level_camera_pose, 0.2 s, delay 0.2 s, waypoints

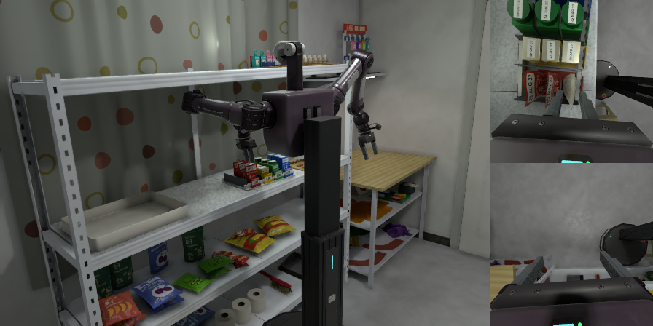R 680 507 1972, 24 95 -17, -67 4 -74, 110. L 3 479 1882, 17 98 14, 64 0 -77, 32. Base. Camera 633, -1 26 97, 100 5 0
R670627743524595483433504426110 L501620720517598514564500423032 B500500500

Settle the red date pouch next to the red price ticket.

R670627743525595483433504426110 L501630721506600506564501423032 B500499500
